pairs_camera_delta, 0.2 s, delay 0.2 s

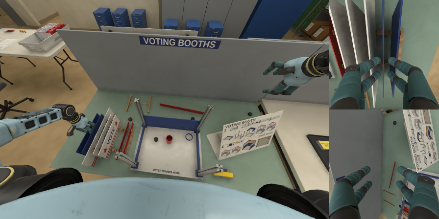R 425 -111 437, 11 4 99, -6 100 -4, 56, tips 19 -37 131, 19 36 131, -19 36 131, -19 -36 131. L -494 129 720, 0 56 83, -99 -10 6, 15, tips 18 16 131, 19 -15 131, -19 -16 131, -19 16 131. Base. Camera 843, 0 -56 -83

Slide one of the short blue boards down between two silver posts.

R: position x=+0 y=+0 z=+0 grip=+1 thumb thumb_x=+0 thumb_y=-1 thumb_z=+0 index index_x=+0 index_y=+0 index_z=+0 middle middle_x=+0 middle_y=+0 middle_z=+0 ring ring_x=+0 ring_y=-1 ring_z=+0 | L: position x=+2 y=+0 z=+1 rotation rx=+0.0 ry=+0.0 rz=+0.1 grip=+1 index index_x=+0 index_y=+0 index_z=+0 middle middle_x=+0 middle_y=+0 middle_z=+0 ring ring_x=+0 ring_y=+0 ring_z=+0 | base forward=+0 left=+0 turn_left=+0.0
